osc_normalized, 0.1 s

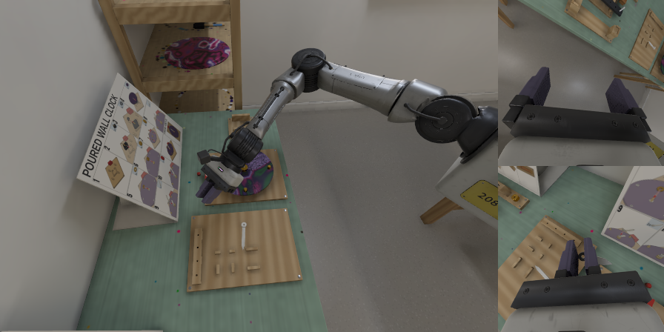R 538 -528 119, 84 5 -54, 10 -99 8, 14. L 467 191 274, 43 -39 -81, -35 -90 25, 94. Base. Camera 659 -209 659, -40 -47 -79, -76 64 1

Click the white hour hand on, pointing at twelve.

[-0.012, -0.024, 0.021, -0.023, -0.044, 0.049, 1.00, 0.000, 0.000, 0.000, 0.000, 0.000, 0.000, -1.00, 0.000, 0.000, 0.000]
